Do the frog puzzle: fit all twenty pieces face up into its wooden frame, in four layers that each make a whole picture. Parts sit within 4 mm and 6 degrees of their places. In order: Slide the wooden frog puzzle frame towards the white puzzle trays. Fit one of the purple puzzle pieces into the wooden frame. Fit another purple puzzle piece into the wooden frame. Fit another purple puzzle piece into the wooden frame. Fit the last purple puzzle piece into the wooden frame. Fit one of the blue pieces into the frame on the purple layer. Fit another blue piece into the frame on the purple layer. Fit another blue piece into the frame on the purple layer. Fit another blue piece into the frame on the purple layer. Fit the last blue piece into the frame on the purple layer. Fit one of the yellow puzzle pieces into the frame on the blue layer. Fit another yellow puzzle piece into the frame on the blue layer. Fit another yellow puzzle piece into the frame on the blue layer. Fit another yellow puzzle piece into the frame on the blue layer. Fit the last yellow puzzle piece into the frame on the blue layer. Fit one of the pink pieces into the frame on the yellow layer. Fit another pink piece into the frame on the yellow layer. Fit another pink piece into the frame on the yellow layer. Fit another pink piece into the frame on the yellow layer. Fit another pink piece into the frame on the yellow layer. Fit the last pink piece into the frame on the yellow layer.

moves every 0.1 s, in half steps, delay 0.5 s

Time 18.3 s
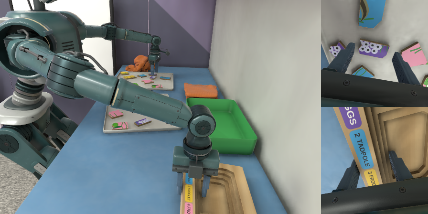C525 R521618371499600500599501489047e450538371 L493616640500600500470500405072e425546611

R416506546501492502500
R449508531
hold
R501502502501498502500
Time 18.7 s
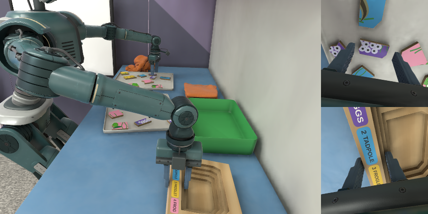C525 R508614375501600500600499493040e438535362 L493616640500600500470500405072e425546611

hold
R500500500
R500500500500500500530
R511494501
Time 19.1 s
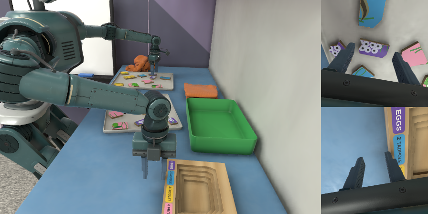C525 R497615381500600500600500496039e430536357 L493616640500600500470500405072e425546611

R523484501500502500500
R543478503500506500500
R560476504500508500500
R558482502500508500500
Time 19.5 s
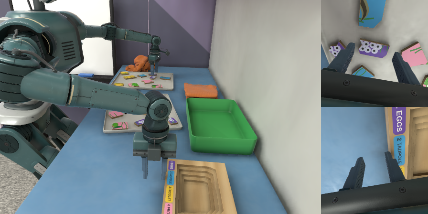C525 R497615381500600500600500497044e430536358 L493616640500600500470500405072e425546611

R544492500500506500500
R525500500
hold
hold
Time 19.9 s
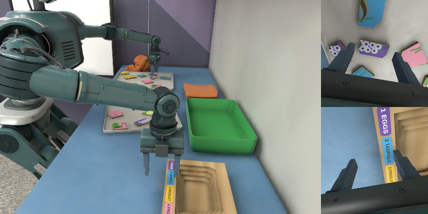C525 R506611381499600500600501494069e437535361 L493616640500600500470500405072e425546611

hold
R499514498
R499530498501500497500
R499540498
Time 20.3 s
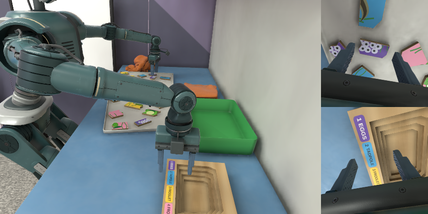C525 R512610382499600500600501491069e442535364 L493616640500600500470500405072e425546611

R500540500
R500536500
R500532500
R500526500
